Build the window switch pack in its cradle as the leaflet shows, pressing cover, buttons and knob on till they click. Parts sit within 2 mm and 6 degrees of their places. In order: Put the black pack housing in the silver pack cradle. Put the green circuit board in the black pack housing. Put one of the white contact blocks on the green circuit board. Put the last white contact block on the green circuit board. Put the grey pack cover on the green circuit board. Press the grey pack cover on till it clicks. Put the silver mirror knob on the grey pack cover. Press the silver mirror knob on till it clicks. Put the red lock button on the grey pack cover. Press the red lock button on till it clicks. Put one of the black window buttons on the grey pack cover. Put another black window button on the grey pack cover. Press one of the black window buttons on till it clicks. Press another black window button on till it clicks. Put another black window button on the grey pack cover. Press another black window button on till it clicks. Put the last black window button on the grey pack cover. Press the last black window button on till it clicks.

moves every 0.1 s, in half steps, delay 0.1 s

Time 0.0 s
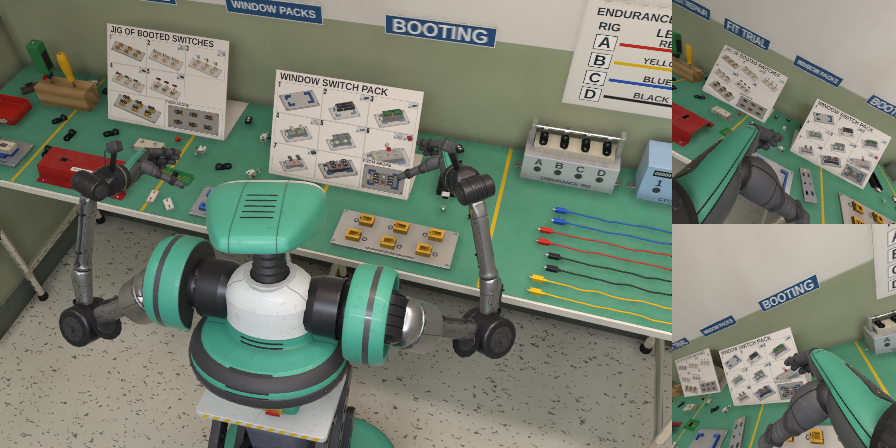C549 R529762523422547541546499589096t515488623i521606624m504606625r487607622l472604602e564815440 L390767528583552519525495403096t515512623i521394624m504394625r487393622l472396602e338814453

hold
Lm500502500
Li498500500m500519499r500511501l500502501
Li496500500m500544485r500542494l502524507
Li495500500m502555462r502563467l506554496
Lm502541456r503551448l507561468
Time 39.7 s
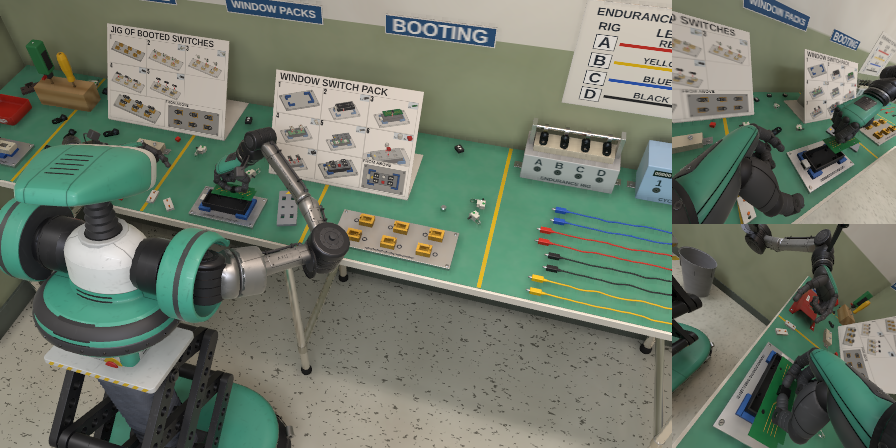C549 R409818559501600499405501532003t518533607i518558608m506545563r490543556l478541551e474795489 L354807569568561460449500414045t515494624i515413625m506457574r490460566l478461560e257817510

R468510508 L461506504
hold
hold
hold
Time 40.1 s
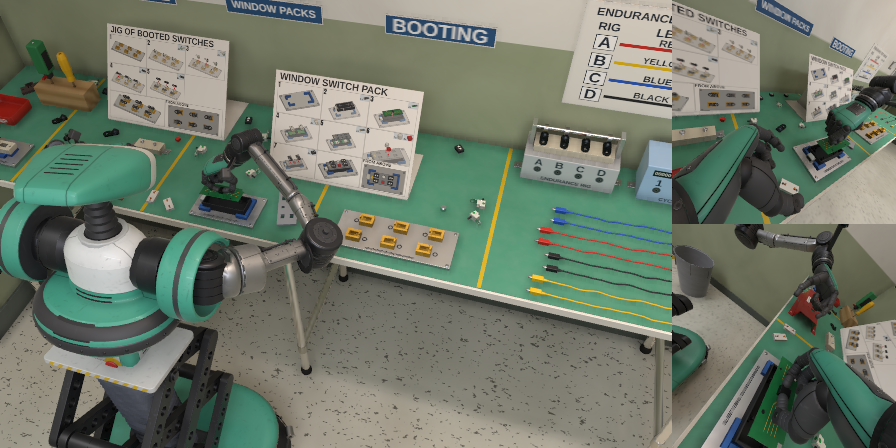C549 R403820561500600500405500532003t518533607i518558608m506545563r490543556l478541551e472796491 L348808569570558457448500415045t515494624i515413625m506457574r490460566l478461560e257818507

R500500500
hold
hold
R500500500
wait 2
R505510503503498504500
R509522505504498505500
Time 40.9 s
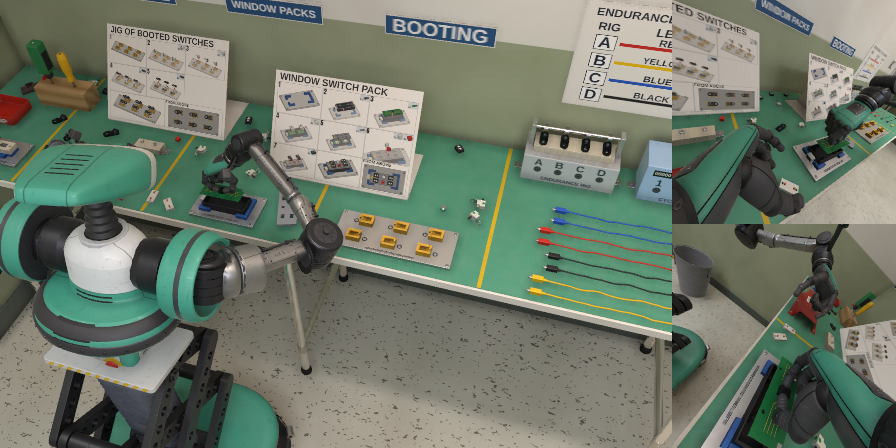C549 R403820561500600500405500532003t518533607i518558608m506545563r490543556l478541551e472797490 L348808569569558457448500415045t515494624i515413625m506457574r490460566l478461560e257818507

R509526505
R504524502
R500522500
R500518500
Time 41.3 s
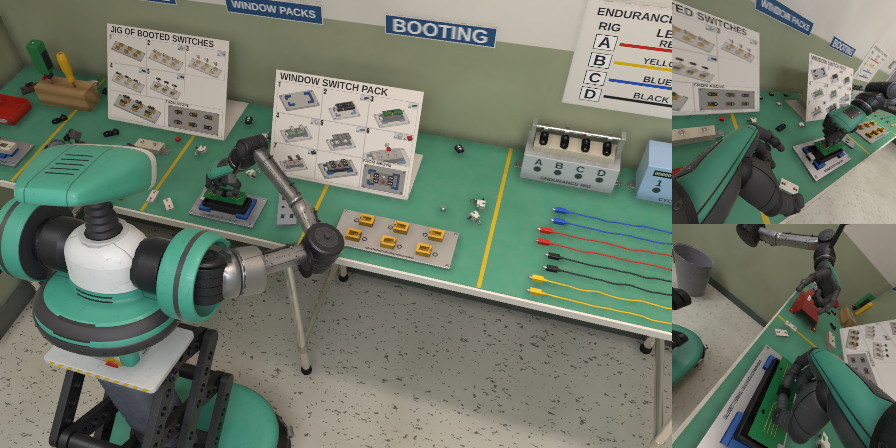C549 R405825562498600502405498531003t518533607i518558608m506545563r490543556l478541551e472799489 L348808569569558457448500415045t515494624i515413625m506457574r490460566l478461560e257818507

R500514500
R500508500
R498504499
R498502499
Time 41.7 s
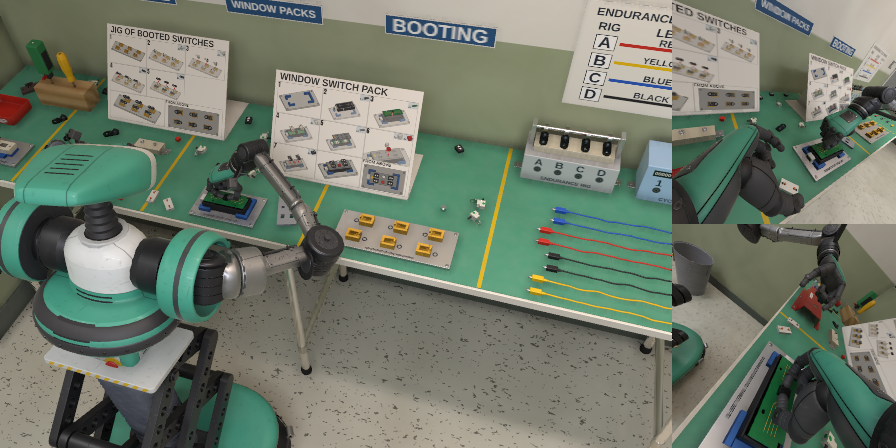C549 R405828562498600502405498531003t518533607i518558608m506545563r490543556l478541551e472800488 L348808569569558457448500415045t515494624i515413625m506457574r490460566l478461560e257818507

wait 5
R501498498
hold
hold
hold
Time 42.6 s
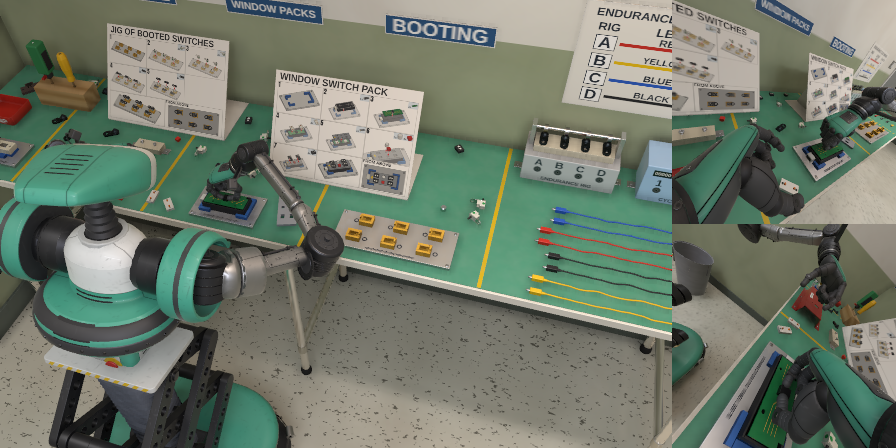C549 R405828561498600502405498531003t518533607i518558608m506545563r490543556l478541551e472800488 L348808569569558457448500415045t515494624i515413625m506457574r490460566l478461560e257818507

hold
R502500501
R502502501
R500504500t499507497i502489493
R498506499
R498506499
